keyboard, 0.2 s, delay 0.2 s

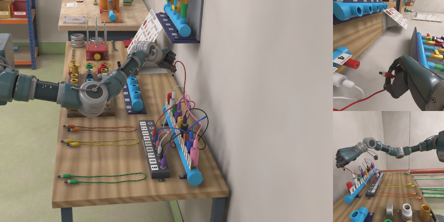R 75 670 1754, 81 57 14, -18 1 98, 1, tips 17 35 106, 19 58 108, 7 45 63, -10 43 56, -22 41 51. Base. Camera 915, 2 44 90, 100 -5 0

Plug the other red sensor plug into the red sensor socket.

> a1 f21 x1
